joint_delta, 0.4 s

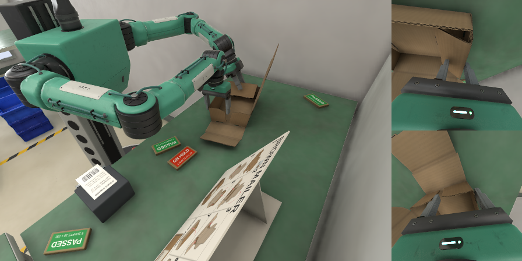R joints 87 9 -88 86 81 -91 4, 599 55 851, 10 -3 -99, -95 30 -10, 87. L joints 88 54 -93 106 66 -64 46, 673 262 860, 49 -10 -86, 21 98 1, 38. Torso joints 517. Base. Camera 741 -627 1339, -26 71 -66, 95 29 -7

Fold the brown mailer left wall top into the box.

R494499496500494505503499 L500500500501499500499499 B500500500
